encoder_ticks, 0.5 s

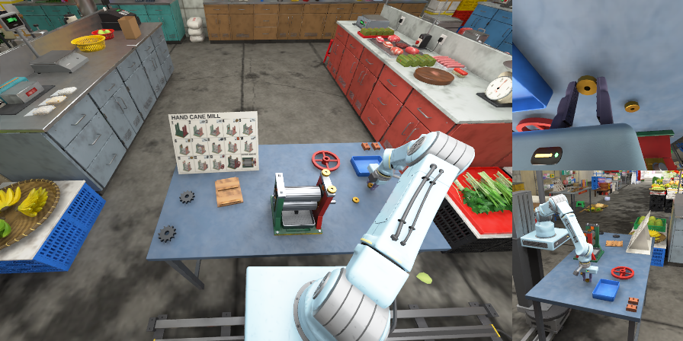R joints 43 65 10 76 -27 47 -131, 554 -372 32, 0 -1 -100, -100 -5 0, 28. Torso joints 595. Base. Head 0 49. Camera 18 184 780, 65 0 -76, 0 -100 0
2532,2782,2165,2918,1741,2577,552,28,595,0,0,2048,2047,2609

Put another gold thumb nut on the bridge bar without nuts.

2535,2753,2169,2926,1738,2604,543,19,595,0,0,2048,2046,2609
